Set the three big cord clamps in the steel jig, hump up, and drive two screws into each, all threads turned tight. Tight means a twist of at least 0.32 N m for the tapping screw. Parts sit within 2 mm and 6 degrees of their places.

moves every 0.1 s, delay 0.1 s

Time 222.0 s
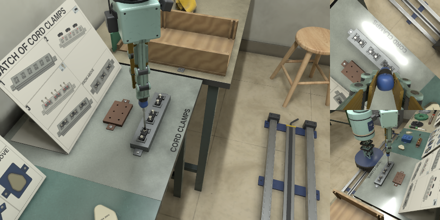C546 R482629400500600500530500405032e528468323

hold
R501505501500503501500
hold
hold
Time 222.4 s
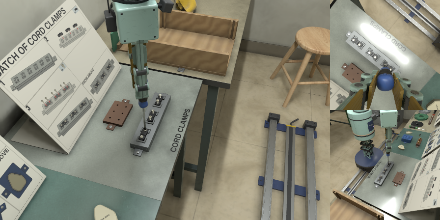C546 R482629400500600500524500403032e528468324

R500505500501505500500
R500505500501508500500
R500505500500506500500
hold
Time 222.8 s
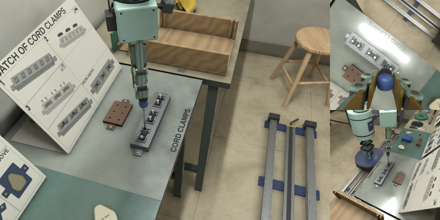C546 R482629400500600500518500402032e528468324

hold
hold
R501504500501506500500
R501504501500509500500
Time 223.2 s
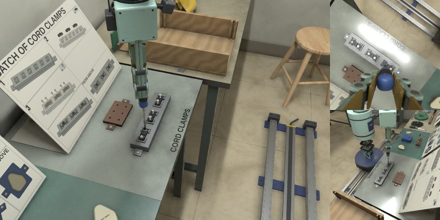C546 R482629400500600500517500401032e528468323

R501504501500507500500
hold
hold
R500503499501496500500
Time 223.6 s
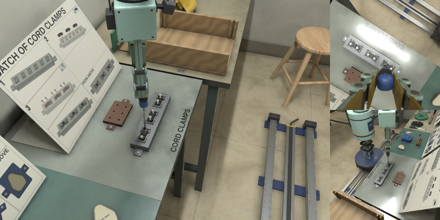C546 R482629400500600500512500401032e528468324

R500501499501489500500
R500497500500492500500
R500493500500494500500
R500492500500483500500
